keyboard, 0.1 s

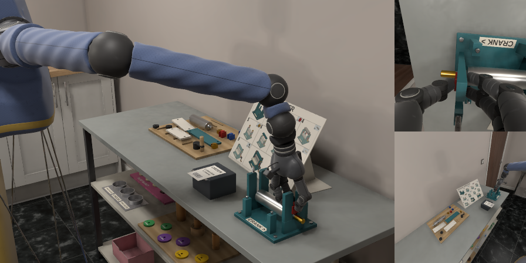R 261 708 1314, 18 98 12, -54 0 84, 17, tips 0 -20 176, 15 19 177, -15 19 178. Base. Camera 812, -1 34 94, 100 3 0

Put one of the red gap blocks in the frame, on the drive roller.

> x1 thumb 0 -3 1 index 0 3 1 middle 0 3 1
